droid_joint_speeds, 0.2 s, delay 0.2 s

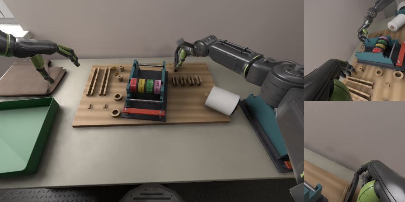R joints 82 23 -94 49 80 -29 34, 741 -132 85, 18 31 -93, 98 5 20, 45, tips 15 6 124, 15 88 125, 6 43 64, -10 41 57, -22 41 52. L joints 50 66 -29 100 99 -73 -19, 488 303 220, 6 -19 -98, -70 69 -18, 84, tips 15 3 124, 21 -96 125, 4 -97 125, -13 -96 121, -27 -95 107. Torso joints 344. Base. Head 0 52. Camera 99 1 546, 62 0 -79, 0 -100 0

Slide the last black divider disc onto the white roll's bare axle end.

[-0.06, 0.25, 0.24, 0.25, 0.57, -0.28, -1.18, 0.69, 0.000, 0.000, 0.000, 0.000, 0.000, 0.000, 0.000, 0.000, 0.000, 0.000, 0.000, 0.000, 0.000, 0.000, 0.000, 0.00, 0.00, 0.00, 0.00, 0.00, 0.00, 0.00, 0.12, 0.000, 0.000, 0.000, 0.000, 0.000, 0.000, 0.000, 0.000, 0.000, 0.000, 0.000, 0.000, 0.000, 0.000, 0.000, -0.002, 0.000, 0.000, 0.00, 0.00, 0.00]
